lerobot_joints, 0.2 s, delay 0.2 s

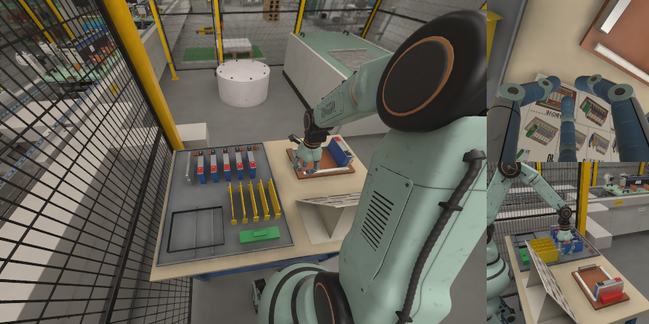R joints 12 19 115 -8 40 85, 427 -117 152, 0 -11 -99, 0 -99 11, 21, tips 0 -19 147, 16 9 147, -16 9 147. Torso joints 319. Base. Camera 44 200 705, 63 -9 -77, -14 -99 0
{"j1.pos": 11.8, "j2.pos": 19.4, "j3.pos": 114.8, "j4.pos": -8.3, "j5.pos": 40.4, "j6.pos": 84.7, "grip.pos": 15, "thumb_x.pos": 0.0, "thumb_y.pos": -18.9, "thumb_z.pos": 146.7, "index_x.pos": 15.9, "index_y.pos": 9.3, "index_z.pos": 146.7, "middle_x.pos": -16.3, "middle_y.pos": 9.1, "middle_z.pos": 146.6, "t1.pos": 318.5, "forward.pos": 0.0, "left.pos": 0.0, "turn_left.pos": 0.0}

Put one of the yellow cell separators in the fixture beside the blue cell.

{"j1.pos": 1.8, "j2.pos": 13.7, "j3.pos": 127.0, "j4.pos": -1.4, "j5.pos": 34.6, "j6.pos": 89.4, "grip.pos": 15, "thumb_x.pos": 0.0, "thumb_y.pos": -19.0, "thumb_z.pos": 147.0, "index_x.pos": 16.2, "index_y.pos": 9.7, "index_z.pos": 147.2, "middle_x.pos": -16.7, "middle_y.pos": 9.3, "middle_z.pos": 146.7, "t1.pos": 318.5, "forward.pos": -0.1, "left.pos": 0.0, "turn_left.pos": 0.0}
